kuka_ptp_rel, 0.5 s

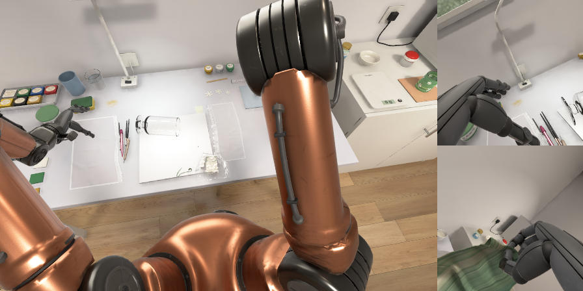R joints -38 50 -71 99 87 -14 -39, 594 -404 1150, 36 -31 -88, 45 -76 46, 0, tips 14 35 89, 16 46 91, 5 38 53, -8 36 47. L joints 17 47 -27 99 -66 -50 59, 561 359 958, 35 -42 -84, -94 -16 -31, 81, tips 13 11 103, 18 -89 104, 3 -90 105, -11 -90 102. Torso joints 186. Camera 47 -11 1559, 50 -8 -86, -16 -99 0

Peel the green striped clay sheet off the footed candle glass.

R: PTP_REL {A1 17.56, A2 1.06, A3 3.83, A4 -10.32, A5 9.14, A6 0.35, A7 -6.93}
R: GRIP(0.3)
L: PTP_REL {A1 0.01, A2 0.03, A3 0.01, A4 0.01, A5 0.05, A6 -0.02, A7 -0.06}
